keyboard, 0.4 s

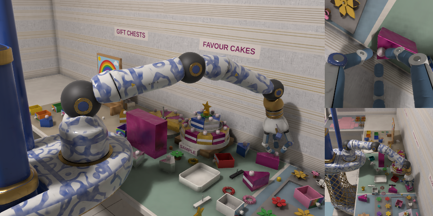R 454 532 967, 25 96 7, -72 14 68, 25, tips 0 -21 146, 18 10 146, -18 10 146. Base. Camera 1391, 1 36 93, 100 -2 0

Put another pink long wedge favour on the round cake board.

> d1 f17 x8 thumb 0 6 0 index -5 -2 0 middle 4 -2 0
